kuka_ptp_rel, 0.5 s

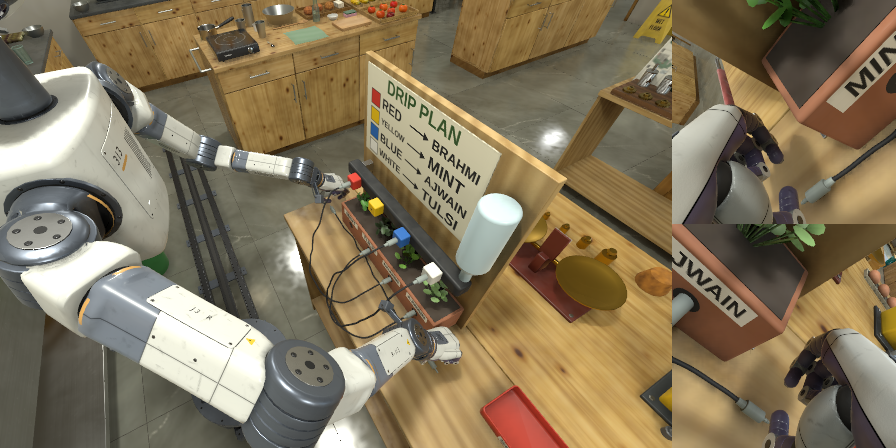R joints 71 46 -121 68 32 -21 69, 617 -392 58, 1 -17 -99, 99 11 -1, 13, tips 17 28 107, 17 66 108, 7 44 74, -10 40 66, -21 39 60. L joints 20 25 -40 86 0 -64 41, 565 211 57, -1 17 -98, -100 -4 0, 12, tips 17 -28 107, 17 -66 108, 7 -43 74, -10 -40 66, -22 -39 60. Torso joints 924. Base. Camera 342 -554 885, 18 61 -77, 94 -34 -5

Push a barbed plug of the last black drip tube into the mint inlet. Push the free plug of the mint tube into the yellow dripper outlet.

R: PTP_REL {A1 -2.48, A2 -1.41, A3 1.21, A4 -3.06, A5 -1.01, A6 1.09, A7 0.77}
R: GRIP(12.6)
L: PTP_REL {A1 -0.49, A2 -0.99, A3 0.04, A4 -2.43, A5 -1.38, A6 1.66, A7 1.22}
